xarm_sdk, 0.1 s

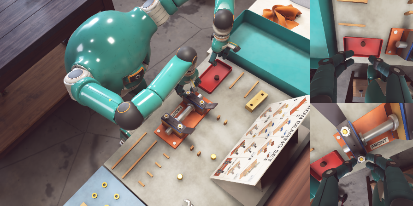R 396 53 108, 0 1 -100, -46 -89 -1, 20, tips 0 -19 145, 12 18 146, -12 18 147. L 420 238 142, -1 0 -100, -2 -100 0, 34, tips 0 26 145, 12 -25 146, -12 -25 147. Base. Camera 816 -483 1209, -39 32 -86, 76 64 -11
right.set_servo_cartesian([395.6, 53.2, 108.1, -179.5, 0.5, -27.5])
right.set_gripper_position(133)
right.move_thumb(0.0, -18.9, 145.4)
right.move_index(11.5, 18.1, 146.5)
right.move_middle(-11.5, 17.9, 146.6)
left.set_servo_cartesian([419.7, 237.8, 141.8, -179.9, 0.3, -1.3])
left.set_gripper_position(228)
left.move_thumb(0.0, 25.8, 145.1)
left.move_index(11.5, -25.2, 146.2)
left.move_middle(-11.5, -25.1, 146.8)
base.move(0.0, 0.0, 0.0)

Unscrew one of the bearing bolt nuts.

right.set_servo_cartesian([396.7, 53.3, 108.0, -180.0, 0.8, -57.4])
right.move_thumb(0.0, -19.4, 145.3)
right.move_index(11.5, 17.7, 146.4)
right.move_middle(-11.5, 18.3, 146.4)
left.set_gripper_position(227)
left.move_thumb(0.0, 25.7, 145.0)
left.move_index(11.5, -25.1, 146.1)
left.move_middle(-11.5, -25.8, 146.5)
base.move(-0.1, 0.0, 0.0)
